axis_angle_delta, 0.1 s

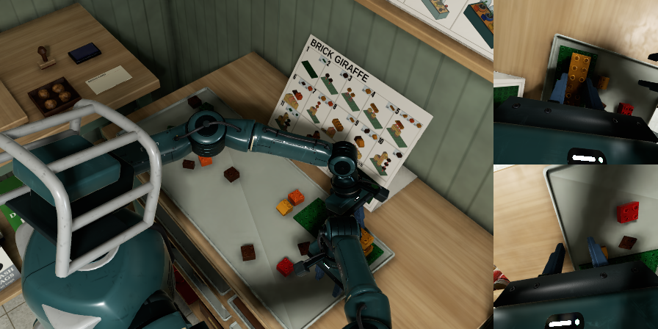R 449 -174 71, -1 0 -100, -10 100 0, 43. L 586 -101 85, 5 -34 -94, -99 -14 0, 30. Base. Camera -1 -532 1140, 35 54 -77, 83 -55 -1

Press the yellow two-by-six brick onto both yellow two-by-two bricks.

right position: 0.0 0.0 0.0
left position: 0.2 -0.2 -0.9; gripper: 0.0
base: 0.0 0.0 0.0
